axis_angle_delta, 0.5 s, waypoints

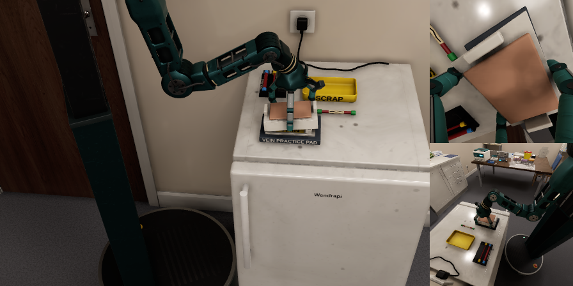R 445 -113 60, 2 0 -100, -100 -6 -2, 120, tips 0 -67 154, 69 40 153, -50 29 153. Base. Camera -78 -1205 987, 19 73 -66, 95 -31 -7

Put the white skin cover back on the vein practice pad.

position: -0.5 -0.2 -0.9; rotation: 0.56 -0.83 0.03 1.1; gripper: 8.6; thumb: 0.0 4.6 -0.6; index: -6.7 -3.9 -1.0; middle: 5.3 -3.1 -2.2
base: 0.0 0.0 0.0
